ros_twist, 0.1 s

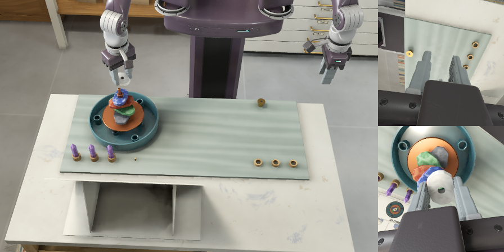R 368 -338 969, 0 -1 -100, -64 77 0, 40. L 394 308 1032, -1 0 -100, 100 1 -1, 31. Base. Camera 1348 -105 1972, -62 -1 -79, -3 100 2

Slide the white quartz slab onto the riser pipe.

right_twist: {linear: {x: 0.039, y: -0.012, z: -0.005}, angular: {x: 0.00, y: 0.00, z: 0.00}}
right_gripper: {position: 0.030}
left_twist: {linear: {x: 0.000, y: 0.000, z: 0.000}, angular: {x: 0.00, y: 0.00, z: 0.00}}
left_gripper: {position: 0.031}
cmd_vel: {linear: {x: 0.000, y: 0.000}, angular: {z: 0.00}}
